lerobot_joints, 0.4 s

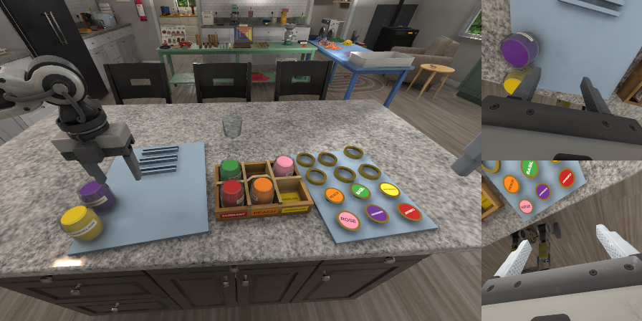R joints 119 72 -92 112 -71 110 -137, 357 -330 248, 0 0 -100, 0 -100 0, 110. L joints 108 76 -104 119 -84 91 60, 364 330 122, 0 0 -100, 31 -95 0, 67. Torso joints 355. Base. Head 9 42. Camera 123 13 426, 74 12 -67, 16 -99 0
{"right_j1.pos": 118.9, "right_j2.pos": 72.0, "right_j3.pos": -92.2, "right_j4.pos": 111.8, "right_j5.pos": -71.5, "right_j6.pos": 109.8, "right_j7.pos": -137.0, "right_grip.pos": 100, "left_j1.pos": 108.4, "left_j2.pos": 76.4, "left_j3.pos": -104.2, "left_j4.pos": 118.6, "left_j5.pos": -84.3, "left_j6.pos": 91.1, "left_j7.pos": 59.8, "left_grip.pos": 61, "t1.pos": 354.9, "forward.pos": 0.0, "left.pos": 0.0, "turn_left.pos": 0.0, "pan.pos": 8.9, "tilt.pos": 41.8}

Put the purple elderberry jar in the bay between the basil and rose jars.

{"right_j1.pos": 118.9, "right_j2.pos": 72.0, "right_j3.pos": -92.2, "right_j4.pos": 111.8, "right_j5.pos": -71.5, "right_j6.pos": 109.8, "right_j7.pos": -137.0, "right_grip.pos": 100, "left_j1.pos": 108.1, "left_j2.pos": 86.7, "left_j3.pos": -102.1, "left_j4.pos": 113.4, "left_j5.pos": -86.7, "left_j6.pos": 95.3, "left_j7.pos": 44.9, "left_grip.pos": 61, "t1.pos": 354.9, "forward.pos": -0.2, "left.pos": 0.0, "turn_left.pos": 0.0, "pan.pos": 9.0, "tilt.pos": 41.8}
